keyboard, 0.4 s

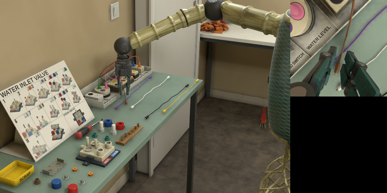R -109 848 1968, 0 100 0, 100 0 6, 20. Base. Camera 906, 0 41 91, 100 0 0

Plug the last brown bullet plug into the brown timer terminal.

> d9 f31 s19
